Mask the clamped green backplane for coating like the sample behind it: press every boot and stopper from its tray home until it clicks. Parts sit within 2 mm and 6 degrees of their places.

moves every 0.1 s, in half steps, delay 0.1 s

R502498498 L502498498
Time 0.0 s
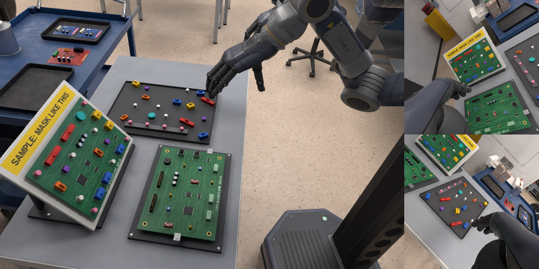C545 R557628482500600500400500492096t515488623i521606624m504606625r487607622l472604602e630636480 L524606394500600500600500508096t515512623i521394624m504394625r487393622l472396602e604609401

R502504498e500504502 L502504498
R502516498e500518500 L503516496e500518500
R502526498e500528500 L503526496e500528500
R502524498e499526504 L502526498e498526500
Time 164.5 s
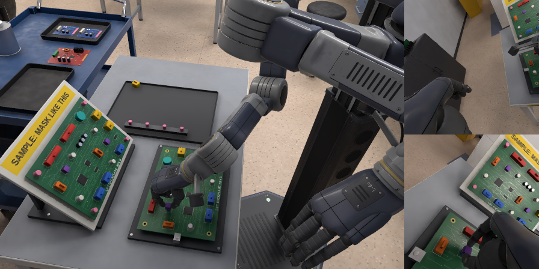C545 R484675359500600500401500516004t515533624i516560625m506544572r490540565l479539558e552631423 L550612307500600500594500533096t515512623i521394624m504394625r487393622l472396602e521553362

R502510502
R502510502
R501508504
R501504504
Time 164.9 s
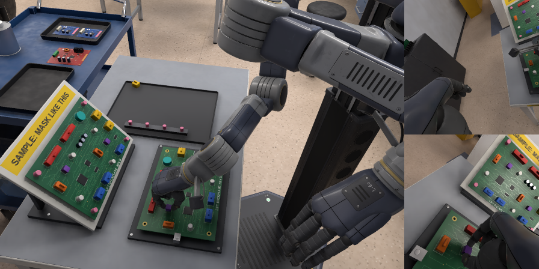C545 R484677359500600500401500517004t515533624i516560625m506544572r490540565l479539558e552631423 L550612307500600500594500533096t515512623i521394624m504394625r487393622l472396602e521553362

R502500502500500502500
hold
hold
R502500502
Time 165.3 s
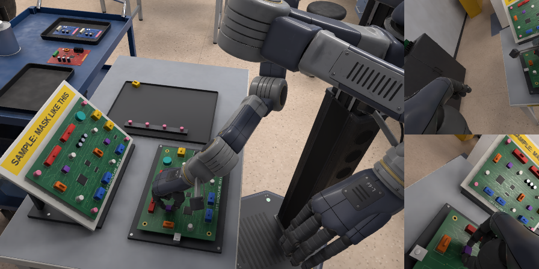C545 R484678359499600500401499517004t515533624i516560625m506544572r490540565l479539558e552632423 L550612307500600500594500533096t515512623i521394624m504394625r487393622l472396602e521553362

Rt500501500i500499500
Rt500499500i500501500
Rt500498500i500502500
R501490504t500496500i500504500
R501480504t500496500i499504500
R504480503m500500501l500500501
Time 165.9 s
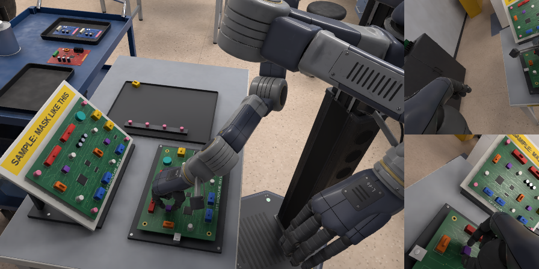C545 R484676359499600500401499517009t514530624i515564626m506544572r490540565l479539558e552632423 L550612307500600500594500533096t515512623i521394624m504394625r487393622l472396602e521553362

R508486500r500500501
R520492500i500501500m500500501
R531498500m500500501r500500501
R524508501l500500501
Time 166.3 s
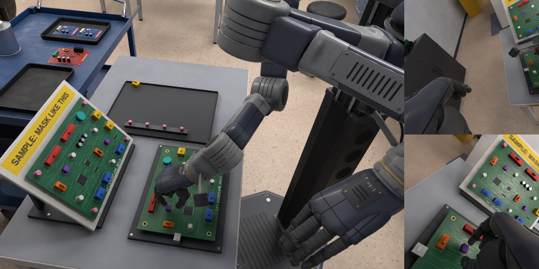C545 R488675359499600500401499517011t514529624i515565625m506544574r490540566l478539559e553632424 L550612307500600500594500533096t515512623i521394624m504394625r487393622l472396602e521553362

R510514502
R502522502
R502530502i500501500l501500500
R504530503
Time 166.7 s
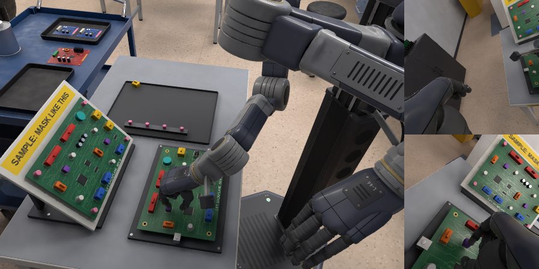C545 R489676359497600499402497517010t514528624i515564625m506544574r490540566l478539560e554632424 L550611307500600500594500533096t515512623i521394624m504394625r487393622l472396602e521553362

R505524503i500503501
R504508503
R504488503i500503502e506498493
R502468511i500503501
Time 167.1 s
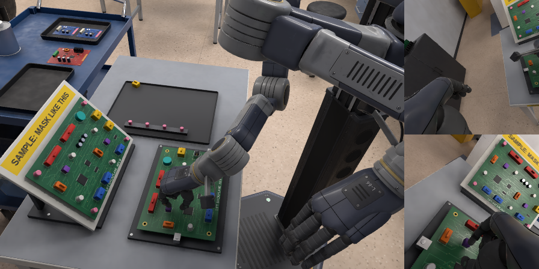C545 R489676359499600500401499517012t514528624i515566626m506544574r490540566l479539559e554632424 L550612307500600500594500533096t515512623i521394624m504394625r487393622l472396602e521553362

R499454526i500501500
R492464570500504498500i500499500
R485478611500506498500i500499500
R481490631500506500500
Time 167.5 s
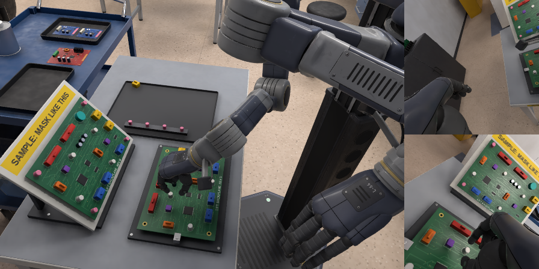C545 R487668372500600500402500519012t514528624i515566626m506544574r490540566l479539559e556637431 L550611307500600500594500533096t515512623i521394624m504394625r487393622l472396602e521553362

R479498632500506500500
R479502630500506500500
R479502629500506500500
R481500629502506500500
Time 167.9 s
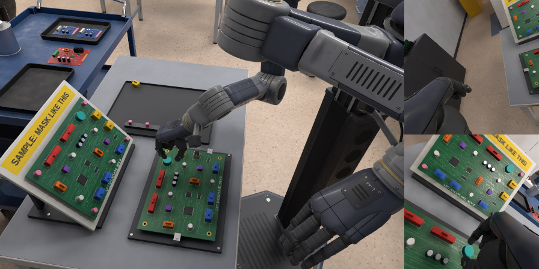C545 R483668401499600499403500523012t514528624i515566626m506544574r490540566l479539559e558645451 L550612307500600500594500533096t515512623i521394624m504394625r487393622l472396602e521553362

R481500631502506500500
R481500631500506500500
R479500630500506500500
R477502630500506500500
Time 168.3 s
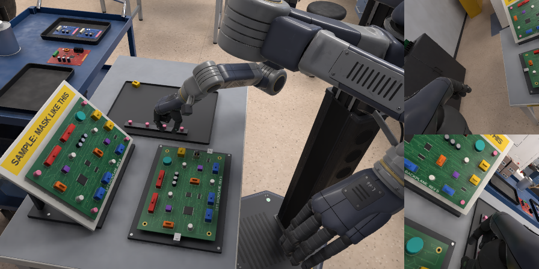C545 R479668425499600500404499527012t514528624i515566626m506544574r490540566l479539559e561646464 L550611307500600500594500533096t515512623i521394624m504394625r487393622l472396602e521553362

R474502627502508500500
R461504621502508500500
R447504616500506500500
R436506611500506500500
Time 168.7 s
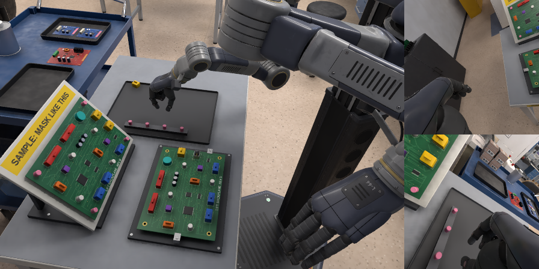C545 R470669456500600500405500532012t514528624i515566626m506544574r490540566l479539559e565646470 L550611307500600500594500533096t515512623i521394624m504394625r487393622l472396602e521553362

R430508610502506500500e455498421
R429508608502506500500e431492410
R429508606500506502500
R429508608500506502500
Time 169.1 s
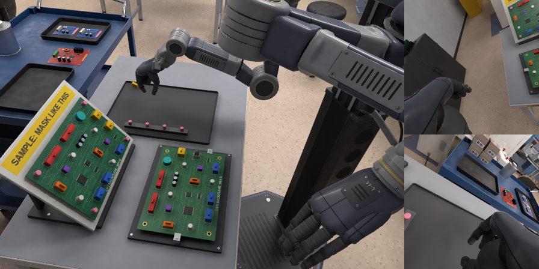C545 R456671477500600500407500536012t514528624i515566626m506544574r490540566l479539559e556646456 L550612307500600500594500533096t515512623i521394624m504394625r487393622l472396602e521553362

R429508606502506502500
R441508590
R453510568502504500500
R471514543
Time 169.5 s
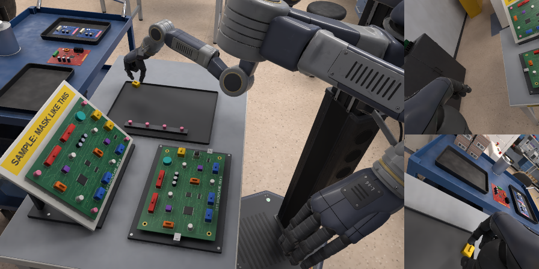C545 R441674500500600499408500540012t514528624i515566626m506544574r490540566l479539559e529638450 L550611307500600500594500533096t515512623i521394624m504394625r487393622l472396602e521553362

R485516521
R495512505
hold
hold
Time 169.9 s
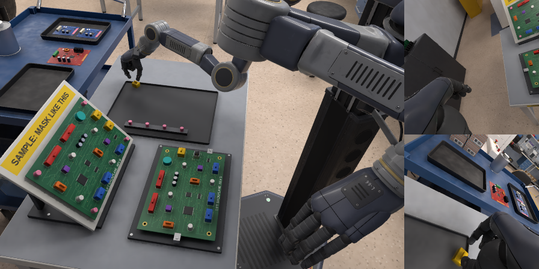C545 R439676503500600500408500540012t514528624i515566626m506544574r490540566l479539559e527637451 L550611307500600500594500533096t515512623i521394624m504394625r487393622l472396602e521553362

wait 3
R502498498
hold
hold
R502500498
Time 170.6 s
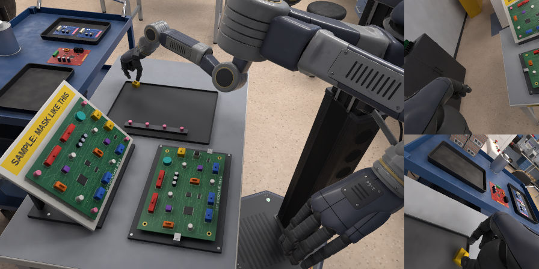C545 R439676502500600500408500540012t514528624i515566626m506544574r490540566l479539559e527637451 L550611307500600500594500533096t515512623i521394624m504394625r487393622l472396602e521553362

hold
hold
R505498497500504502500t501494500i500505500
R507498495500508502500
R507498497500508500500
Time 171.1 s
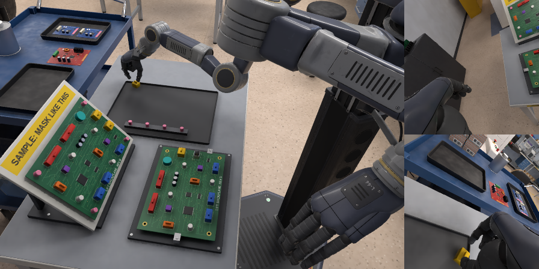C545 R439676502499600500410499543018t515524624i516569626m506544574r490540566l479539559e528638451 L550611307500600500594500533096t515512623i521394624m504394625r487393622l472396602e521553362

R504500501t500498500
R502516500
R500532500
R502530500
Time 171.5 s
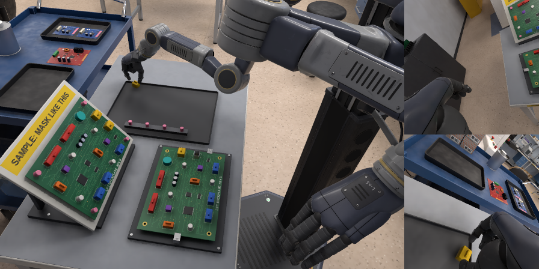C545 R440680502500600500410500544020t515522624i516571626m506544574r490540566l479539559e529638451 L550611307500600500594500533096t515512623i521394624m504394625r487393622l472396602e521553362

R502520500
hold
R504502501
hold
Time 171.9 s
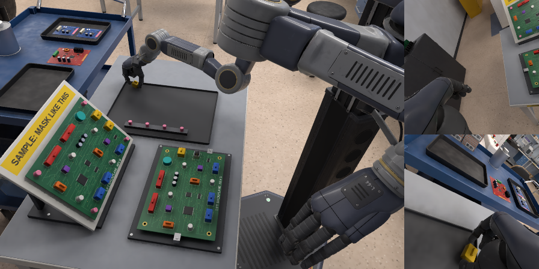C545 R440683502500600500410500544020t515522624i516571626m506544574r490540566l479539559e530639451 L550611307500600500594500533096t515512623i521394624m504394625r487393622l472396602e521553362

hold
Rt500505500i500495500
Rt500506500i500494500
Ri500494500
Rt500505500i500494500
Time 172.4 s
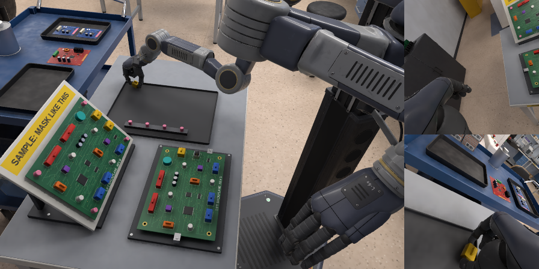C545 R440683502500600500410500544014t515527624i516566626m506544574r490540566l479539559e530639451 L550611307500600500594500533096t515512623i521394624m504394625r487393622l472396602e521553362

Rt500501500i500497499
Rm500500499r500500499l500500499
hold
Rt500501499
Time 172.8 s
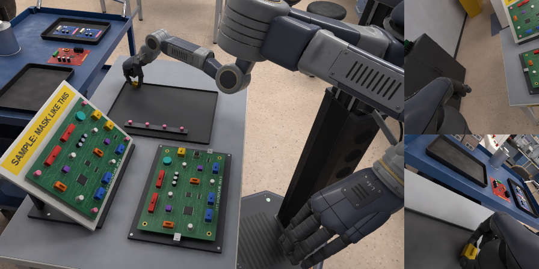C545 R440683502500600500410499544013t515527625i516565625m506544574r490540565l479539559e530639451 L550611307500600500594500533096t515512623i521394624m504394625r487393622l472396602e521553362

Rm500499499r500500499
hold
hold
Rt500502500
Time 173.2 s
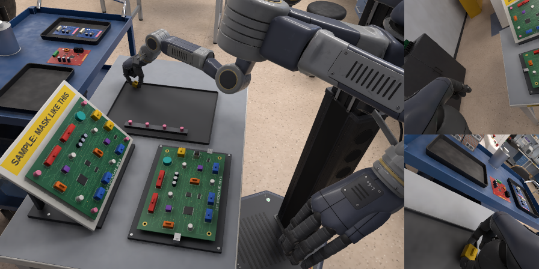C545 R440683502500600500410500544013t515526624i516564625m506543573r490540565l479539558e530639451 L550611307500600500594500533096t515512623i521394624m504394625r487393622l472396602e521553362

R502498498
R501498494
R500498488
R498498481e498496489
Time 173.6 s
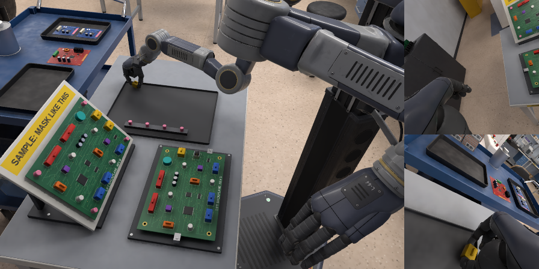C545 R440683501500600500410500544012t515527624i516564625m506543573r490540564l479539558e530639451 L550611307500600500594500533096t515512623i521394624m504394625r487393622l472396602e521553362

R499498477
R499498477
R500500482
hold
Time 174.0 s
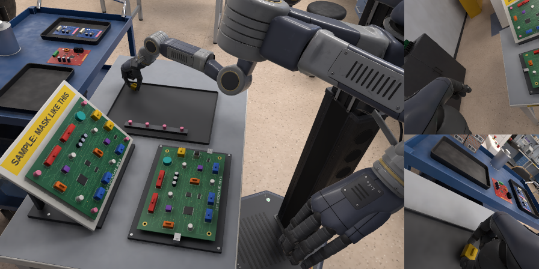C545 R439683497500600500410499544012t515527624i516564625m506543573r490540564l479539558e531639449 L550611307500600500594500533096t515512623i521394624m504394625r487393622l472396602e521553362

hold
R502498500
hold
Rt500501500i500499500
Ri500499500
Rt500499500i500501500
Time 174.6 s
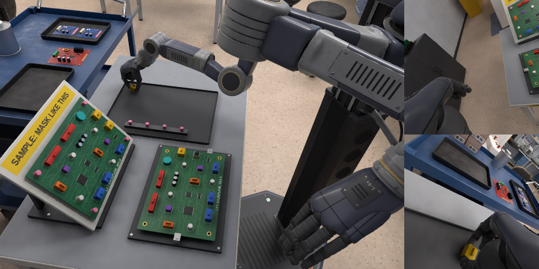C545 R439683495500600500410500544012t515527624i516564625m506543573r490540564l479539558e531639449 L550611307500600500594500533096t515512623i521394624m504394625r487393622l472396602e521553362

R502498500500498500500t500498500i500502500
Rt500496500i500504500
R502492500t500495500i500505500
R502486500i500506500m500500501r500500501
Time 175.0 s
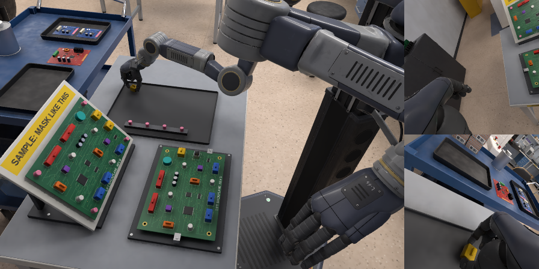C545 R439683495500600500410500543015t515525625i516566625m506543573r490540564l479539558e531639449 L550611307500600500594500533096t515512623i521394624m504394625r487393622l472396602e521553362

R502474500t500498500l500500501
R502466500i499502500r500500501
R502466498m500500501r500500501
R502472498
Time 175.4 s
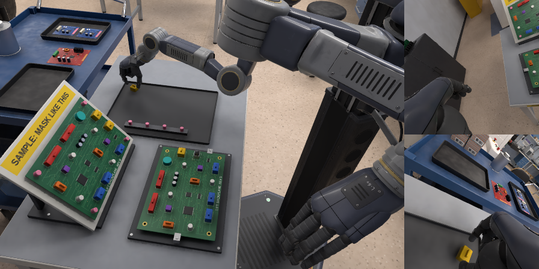C545 R439677495500600500410499543022t515521625i515572625m506543573r490540565l478539559e530638448 L550611307500600500594500533096t515512623i521394624m504394625r487393622l472396602e521553362

R502484500
R502494502
hold
hold
